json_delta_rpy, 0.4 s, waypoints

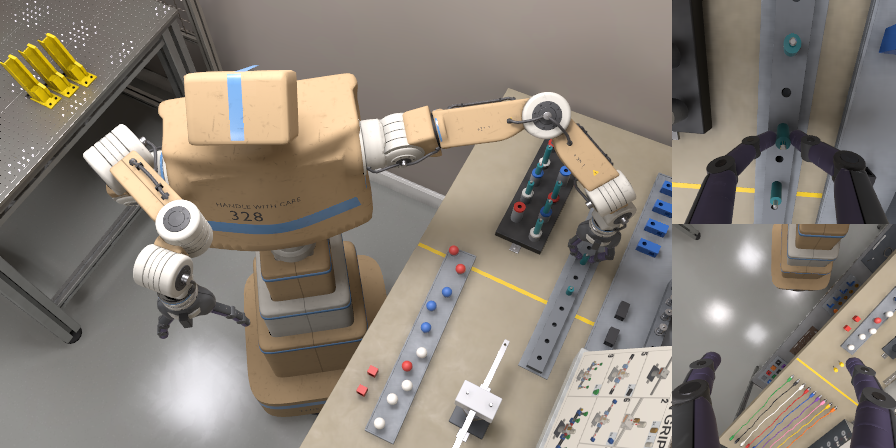R 388 -131 1257, 0 0 -100, 0 100 0, 126, tips 0 -74 146, 0 74 147. L 203 700 902, 0 0 -100, 49 87 0, 12, tips 0 13 146, 0 -15 148. Base. Camera 851 146 2365, -50 -1 -87, 12 99 -8

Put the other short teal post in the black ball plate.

{"right": {"position": {"x": 0.3, "y": 0.3, "z": -0.1}, "rotation": {"roll": 0.1, "pitch": -0.1, "yaw": 0.0}}, "left": {"position": {"x": -19.0, "y": 3.1, "z": 28.0}, "grip": 0.00, "thumb": {"thumb_x": 0.0, "thumb_y": -19.3, "thumb_z": -10.4}, "index": {"index_x": 0.0, "index_y": 31.7, "index_z": -18.1}}}
